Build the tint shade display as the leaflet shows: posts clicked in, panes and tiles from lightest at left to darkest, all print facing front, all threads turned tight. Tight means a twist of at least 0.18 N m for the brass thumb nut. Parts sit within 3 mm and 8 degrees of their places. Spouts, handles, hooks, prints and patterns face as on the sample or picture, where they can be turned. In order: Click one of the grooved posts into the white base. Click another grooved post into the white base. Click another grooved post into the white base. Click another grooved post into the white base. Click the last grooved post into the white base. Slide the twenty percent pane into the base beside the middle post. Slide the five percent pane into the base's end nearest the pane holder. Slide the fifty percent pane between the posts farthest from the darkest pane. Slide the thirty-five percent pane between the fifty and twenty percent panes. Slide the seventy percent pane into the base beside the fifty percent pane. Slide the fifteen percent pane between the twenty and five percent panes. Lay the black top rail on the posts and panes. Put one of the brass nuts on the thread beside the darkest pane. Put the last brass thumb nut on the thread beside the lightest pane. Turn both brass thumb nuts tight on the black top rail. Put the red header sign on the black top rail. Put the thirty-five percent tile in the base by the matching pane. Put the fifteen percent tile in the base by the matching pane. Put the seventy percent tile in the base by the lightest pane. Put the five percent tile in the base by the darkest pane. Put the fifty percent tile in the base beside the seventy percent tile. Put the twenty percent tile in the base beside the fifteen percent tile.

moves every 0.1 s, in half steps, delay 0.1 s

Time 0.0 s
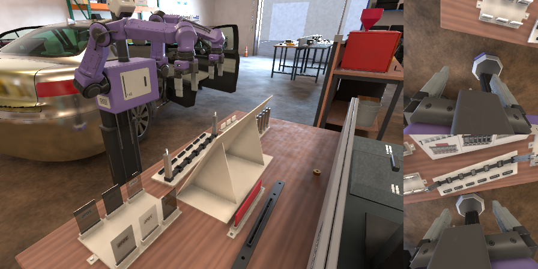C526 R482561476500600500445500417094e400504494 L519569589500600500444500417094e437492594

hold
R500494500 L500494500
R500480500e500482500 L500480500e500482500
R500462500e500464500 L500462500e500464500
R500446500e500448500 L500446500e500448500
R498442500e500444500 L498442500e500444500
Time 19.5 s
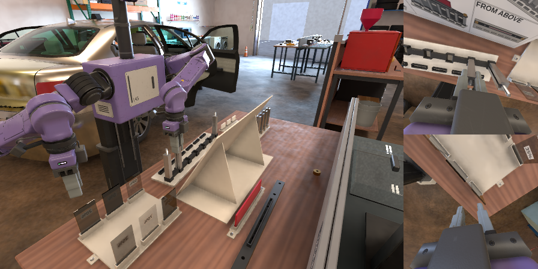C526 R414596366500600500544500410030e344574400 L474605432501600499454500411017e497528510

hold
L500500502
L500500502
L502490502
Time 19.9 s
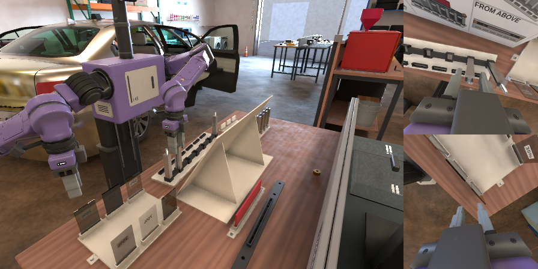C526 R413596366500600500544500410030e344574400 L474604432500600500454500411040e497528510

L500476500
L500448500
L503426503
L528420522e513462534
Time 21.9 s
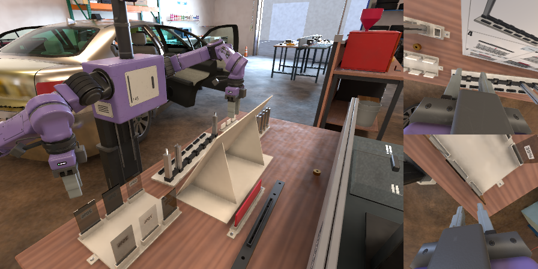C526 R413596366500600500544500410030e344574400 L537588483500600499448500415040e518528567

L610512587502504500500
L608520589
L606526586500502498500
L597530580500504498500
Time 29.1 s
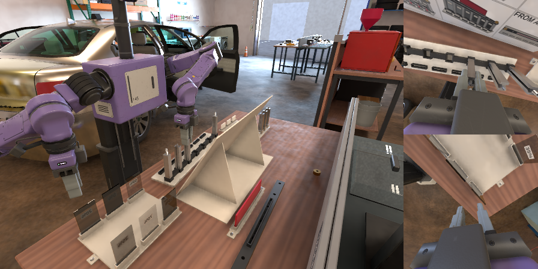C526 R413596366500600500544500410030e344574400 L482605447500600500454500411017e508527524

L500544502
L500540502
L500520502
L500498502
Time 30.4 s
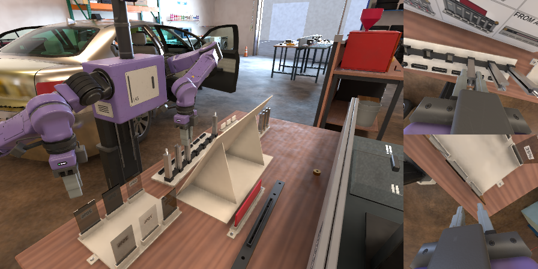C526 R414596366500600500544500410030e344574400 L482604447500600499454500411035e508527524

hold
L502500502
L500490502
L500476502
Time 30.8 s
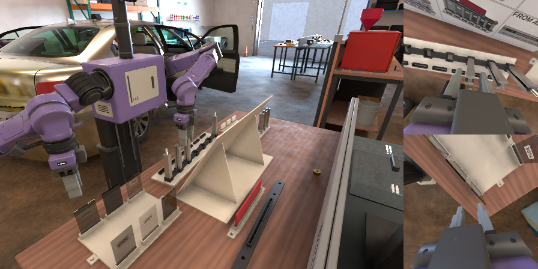C526 R413596366500600500544500410030e344574400 L482604447500600500454500411040e508527524

L500450500
L503430503e495466515
L525422518e505466536
L551432540500502500500e517474555
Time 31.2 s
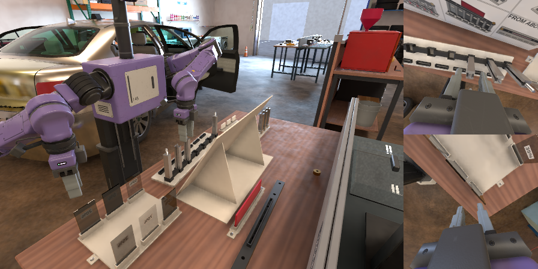C526 R413596366500600500544500410030e344574400 L482596447500600500454500411040e507522527

L581454561500504500500e530486578
L598476575e536500588
L607492581500504500500e537510594
L609498583e533516595
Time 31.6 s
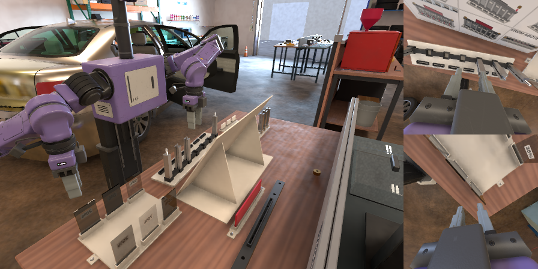C526 R413596366500600500544500410030e344574400 L495588457500600499453499412040e512521541

L609500583502504498500e527518594
L609500583502504498500e521520591
L609500583e516520587
L611502583500504500500e513524583
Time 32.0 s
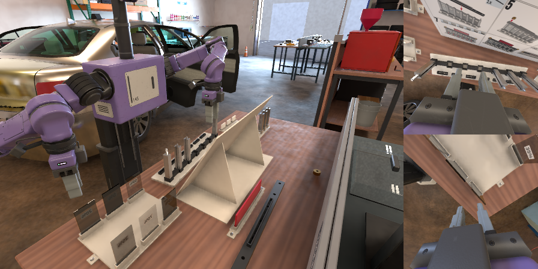C526 R413596366500600500544500410030e344574400 L510588469500600500451500413040e516523552

L611502583e508524577
L611502583e504526575
L609500583502502500500e500524566
L609500583502504498500e498520557
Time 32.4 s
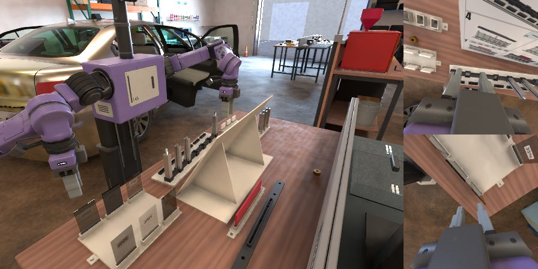C526 R413596366500600500544500410030e344574400 L531588485500600499449499414040e517528569

L607500583e497522551
L609502583500504498500e498524545
L609508583500504500500e498524538
L609514583500504500500e500526529
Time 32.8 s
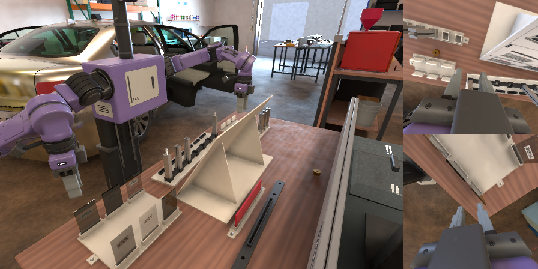C526 R413596366500600500544500410030e344574400 L546588497500600500447500415040e517531575

L607522581500504500500e499524522
L605526580e503528513
L597528572500504498500
L585528563
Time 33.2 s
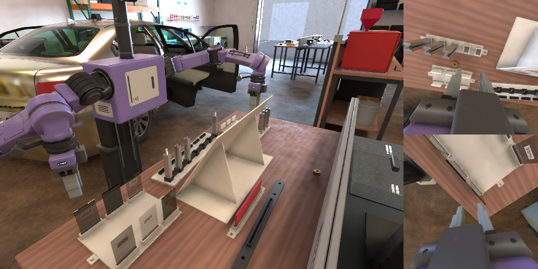C526 R413596366500600500544500410030e344574400 L564591510499600499445499416040e517535580

L561524548
L540516531
L521508517
hold
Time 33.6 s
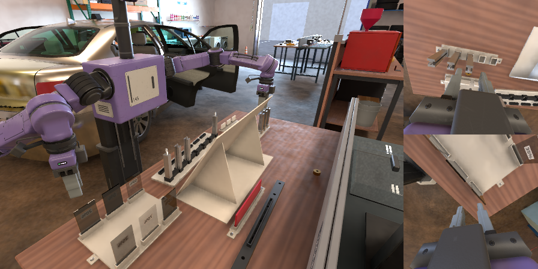C526 R414596366500600500544500410030e344574400 L576595520500600500444499417040e517538580

hold
hold
L498510498
L497522495
L497540495
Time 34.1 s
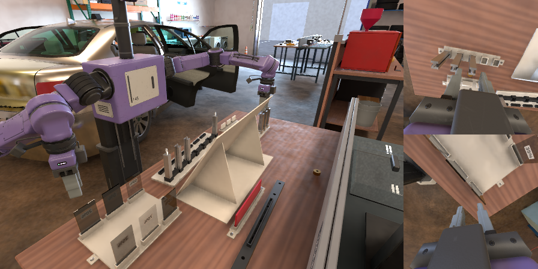C526 R413596366500600500544500410030e344574400 L577596520500600500444500417040e517539580

L497550495
L498550498e502522500
L498542498e502522500
L500526500
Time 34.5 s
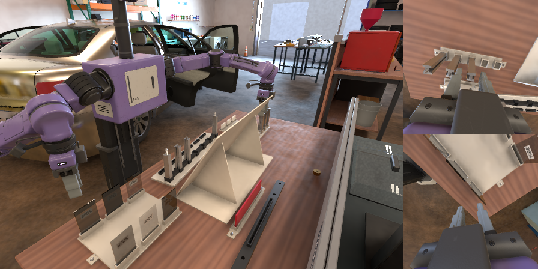C526 R413596366500600500544500410030e344574400 L576603520500600500444500417040e518541579

hold
hold
hold
L500500500500500500460
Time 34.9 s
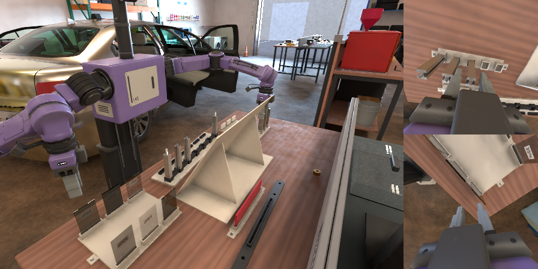C526 R413596366500600500544500410030e344574400 L576606520500600500444500417040e518543579

hold
hold
hold
L498498500
L498490500
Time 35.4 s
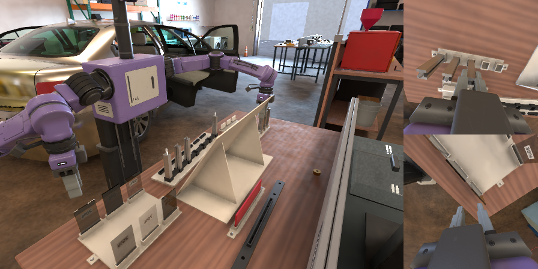C526 R413596366500600500544500410030e344574400 L576606520500600500444500417017e518543579

L500476500
L500458500
L500444500
L500430500
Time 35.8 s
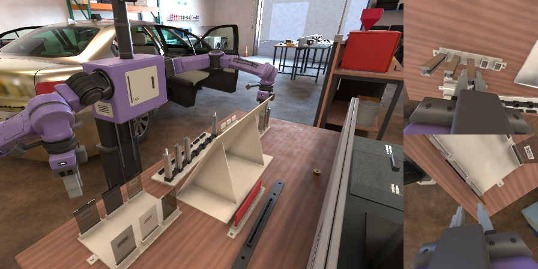C526 R413596366500600500544500410030e344574400 L576601520500600500445500417017e518541580

L496424499
L482426490
L460436477e495476505
L432460457500498500500e494484509
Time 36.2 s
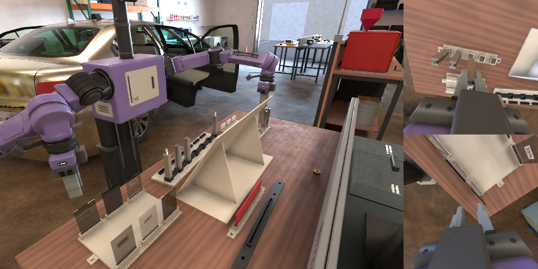C526 R413596366500600500544500410030e344574400 L574589518500600500445500417017e517535580

L410484444
L394502434500496502500
L386506430500496502500
L383506428e501486486
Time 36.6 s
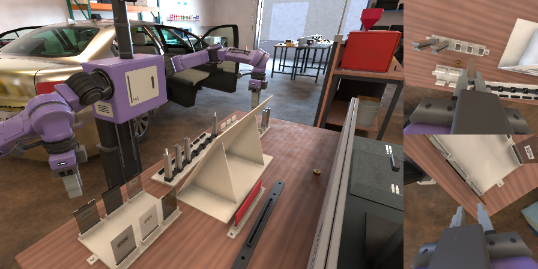C526 R413596366500600500544500410030e344574400 L558587508500600500446500416017e516533581

L383508426500496500500e503486478
L383508428500496500500e504486470
L383508428500496502500e504482462
L384508430500496502500e503480456
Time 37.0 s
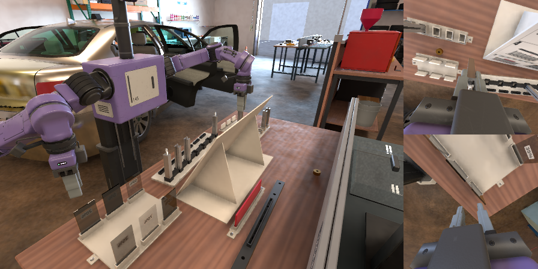C526 R413596366500600500544500410030e344574400 L542589497501600500448501415017e516531578

L385508428500496502500e503478447
L385508428500496500500e503478439
L385510428500494500500e503482431
L385514428
